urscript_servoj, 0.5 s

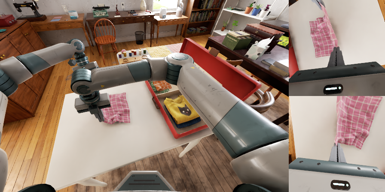R joints 86 -11 -91 97 -97 87 91, 421 225 88, 3 7 -100, 31 -95 -6, 2. L joints 84 44 -87 76 108 -97 41, 625 305 95, -32 -23 -92, -17 97 -19, 1. Torso joints 644. Base. Head 0 48. Camera 135 3 587, 67 0 -75, 0 -100 0
servoj([1.5011, -0.1910, -1.5910, 1.7005, -1.6977, 1.5137, 1.5835]) # right
rq_move(251) # right
servoj([1.4748, 0.7675, -1.5162, 1.3263, 1.8796, -1.6885, 0.7103]) # left
rq_move(252) # left
set_torso([0.644])
set_base([0.000, 0.000, 0.0000])
set_head([-0.0007, 0.8378])

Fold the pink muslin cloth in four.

servoj([1.4863, -0.2119, -1.6003, 1.6789, -1.7128, 1.4978, 1.5830]) # right
rq_move(255) # right
servoj([1.4579, 0.7934, -1.5094, 1.3344, 1.8731, -1.6781, 0.6576]) # left
rq_move(255) # left
set_base([0.000, 0.000, 0.0002])
